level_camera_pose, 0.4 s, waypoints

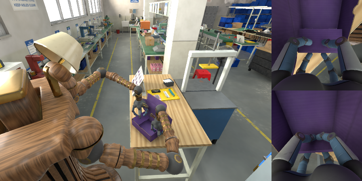R 205 980 794, 3 100 -2, 98 -3 -17, 7, tips 0 -13 176, 12 -3 176, -3 13 176, -14 3 177. L 46 931 985, 9 99 -10, -10 -10 -99, 54, tips 0 37 179, 36 1 179, 0 -37 179, -37 0 179. Base. Camera 1019, 0 54 84, 100 0 0
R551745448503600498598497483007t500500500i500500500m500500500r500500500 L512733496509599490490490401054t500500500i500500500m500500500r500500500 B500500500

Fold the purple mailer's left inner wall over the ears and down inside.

R551746448503600498598497483000t494524484i466522471m514459462r536477469 L512734496505600494491494401055i503499502
